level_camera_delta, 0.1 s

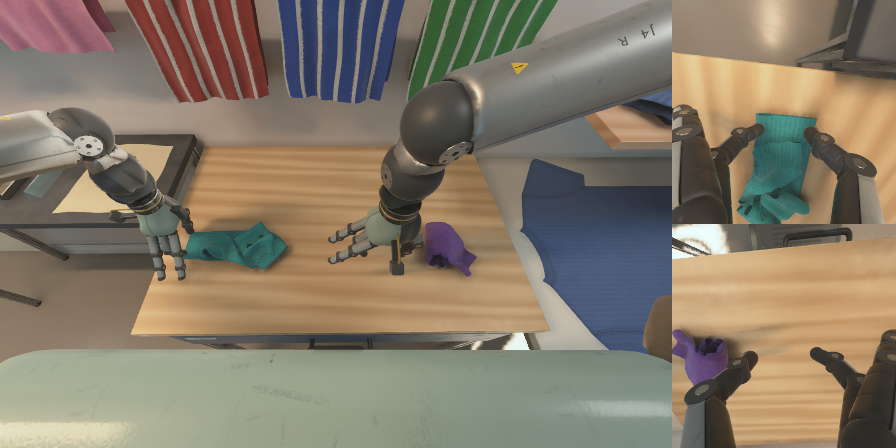R 96 467 230, 0 100 0, -100 0 -1, 60, tips 0 -40 145, 23 102 129, 0 38 146, -23 102 129. L -376 558 306, 0 100 -2, -4 2 100, 45, tips 0 32 145, 23 -98 133, 0 -31 147, -23 -99 132. Base. Head 0 57. Camera 1391, 0 84 54, 100 0 0

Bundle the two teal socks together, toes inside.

R500500500500500500501t500500500i500500500m500500500r500500499 L500504500500500500501t500500500i500495495m500500500r500497497 B500500500 E500499
